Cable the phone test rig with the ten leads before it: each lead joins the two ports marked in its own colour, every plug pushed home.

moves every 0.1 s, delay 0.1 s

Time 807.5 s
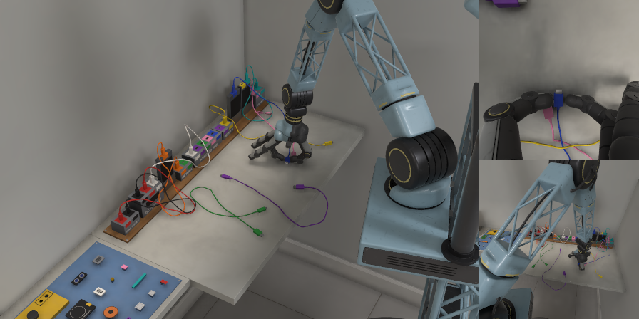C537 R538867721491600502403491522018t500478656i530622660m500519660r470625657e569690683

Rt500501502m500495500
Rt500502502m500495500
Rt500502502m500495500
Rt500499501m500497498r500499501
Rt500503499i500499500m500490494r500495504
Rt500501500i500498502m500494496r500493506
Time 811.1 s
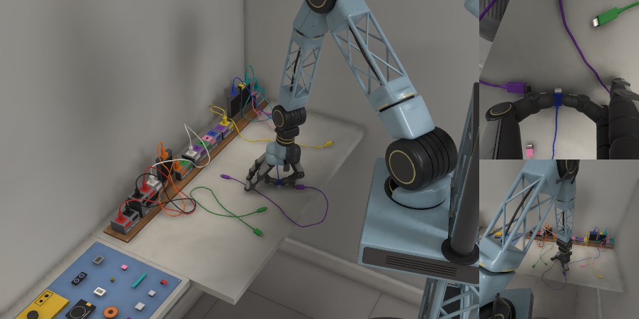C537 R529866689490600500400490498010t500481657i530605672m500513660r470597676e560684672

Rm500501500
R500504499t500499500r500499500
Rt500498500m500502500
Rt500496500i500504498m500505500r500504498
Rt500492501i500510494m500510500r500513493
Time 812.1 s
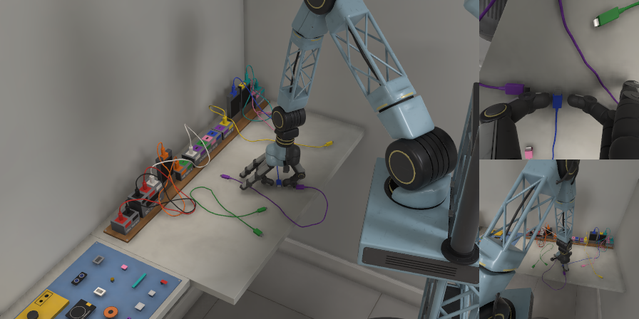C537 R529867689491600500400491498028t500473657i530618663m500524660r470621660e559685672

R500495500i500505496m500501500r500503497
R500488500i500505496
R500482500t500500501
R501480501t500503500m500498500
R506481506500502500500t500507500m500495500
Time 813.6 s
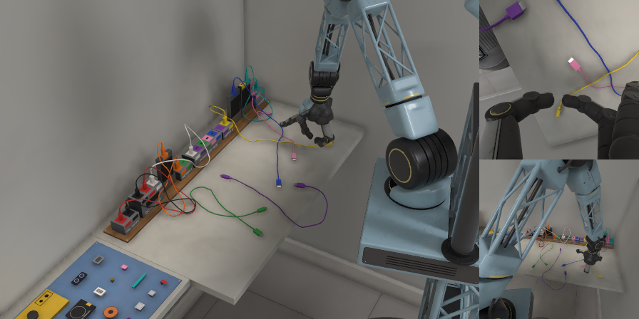C537 R565849733496600507443492582012t500480657i530620661m500515659r470620661e575677673

R534516542502525499500i500503497r500503497
R522519527502515499500i500505496r500505496
R510518512501506499500m500501500
R502511503i500505496r500505496
R500504500501500500500i500504497
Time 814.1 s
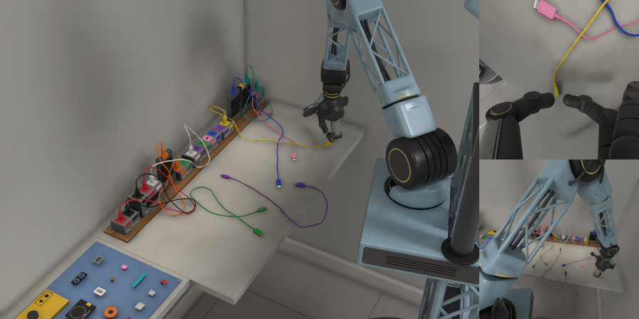C537 R575857745500600509465491593014t500480658i530623658m500517660r470623658e574686682

Ri500502498
hold
hold
hold
hold
R504505498498494500500t500498500m500502500
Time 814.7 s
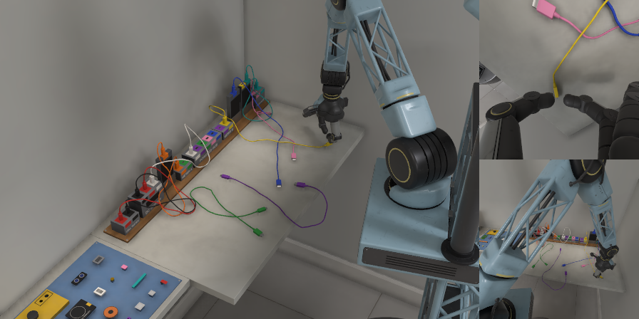C537 R575857745499599510465490593014t500480658i530623659m500517660r470625657e575686682

R508511497496488500500t500495500m500505500
R512514497495485500500t500492500m500509500
R510514497496486500500t500493500
R506514497497492500500t500495500
R502514499
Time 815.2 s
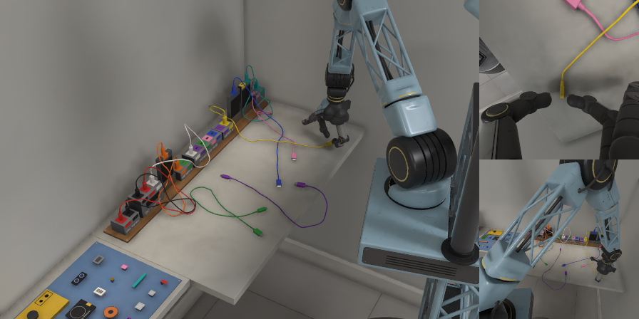C537 R579863744498600503446496584029t500473658i530623659m500526660r470625657e581691688

R500510500
hold
R501500499
R501499498
R502499497
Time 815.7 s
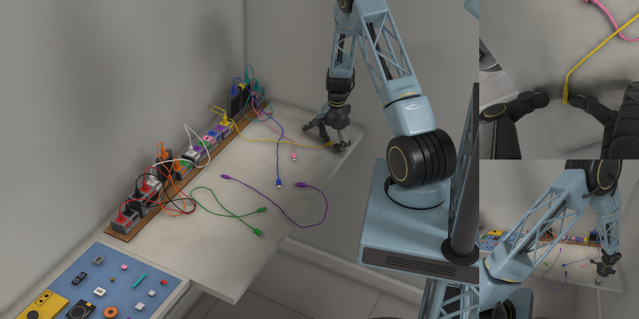C537 R579866743498600502446497584032t500471658i530623659m500527660r470625657e581692690

R502498496
R503497495
R502497496
R502498496
R502498496
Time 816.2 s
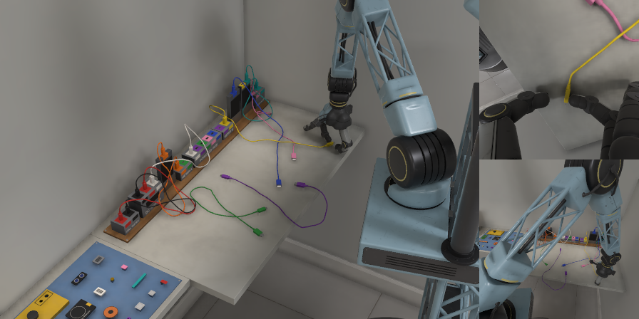C537 R580865742498600503446497584032t500471658i530623659m500527660r470625657e583691689

R503499496
R503500495
R503502495
R502501496
R501497499
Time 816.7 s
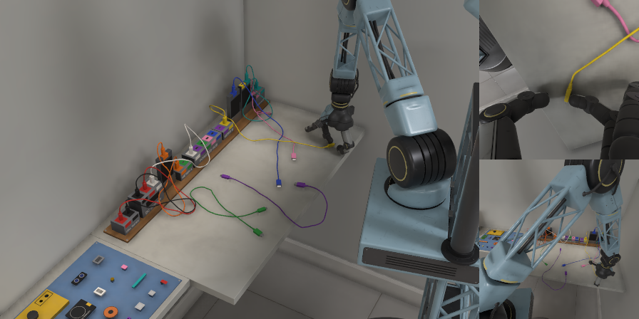C537 R582865739498600502446497584032t500471658i530623659m500527660r470625657e584690689

R500492501
R499487502
R497484503t500503500i500502498m500498500
R493486504502500500500t500506500m500495500
R490490504504500500500
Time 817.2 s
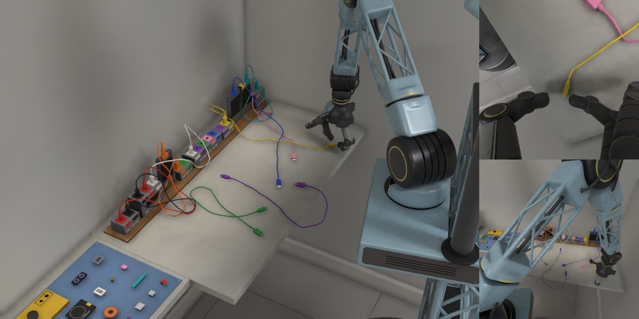C537 R581860740498600503446497584030t500473658i530622659m500526660r470625657e583686685

R489494503505500500500m500495500
R490495503505500501500t500502500m500495500
R493496502t500502500
Rt500503500m500497500
Rt500501499m500497499r500499500
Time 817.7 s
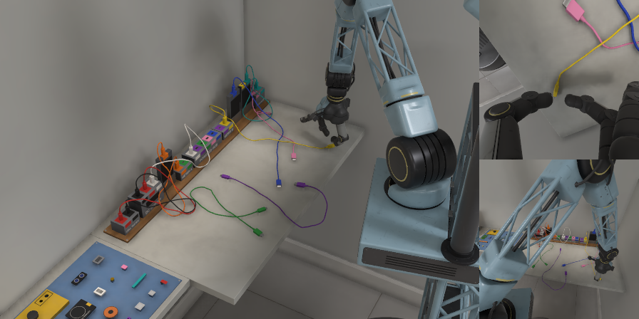C537 R577857742497599510446490584018t500478658i530622659m500519660r470625657e582684683

Rt500507496i500499500m500487494r500496503
Rt500502500i500503497m500500501r500501500
Rt500504499i500502498m500495498r500499501
Rt500499502i500505496m500506503r500502498
Ri500505496
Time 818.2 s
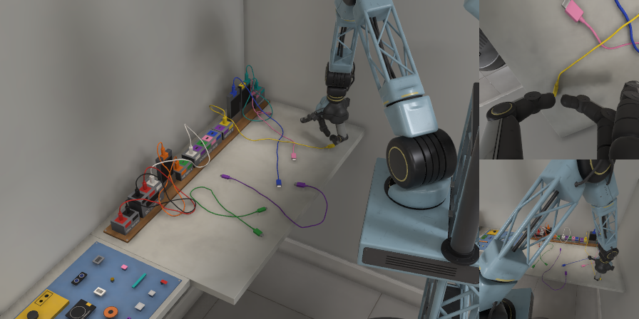C537 R577857742497599510446490584007t500482657i530620661m500513658r470623658e582684683

Rt500498501r500502499
Ri500503497
R500501500500500499500
R497505498501504496500
R493509496502507493500
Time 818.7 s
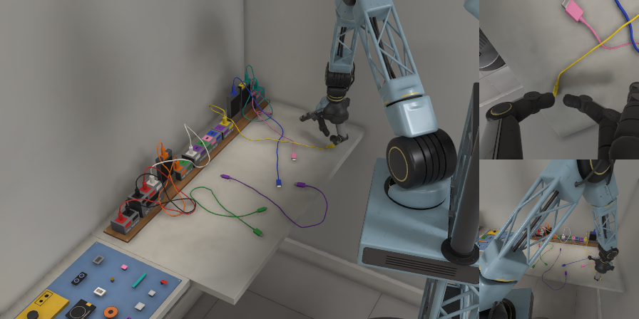C537 R577857742498600510447491584013t500480658i530624657m500517660r470625657e578685682

R491511495502509492500
R492511496502509491500
R494511497502509492500
R494511497502507493500
R497509498502504495500
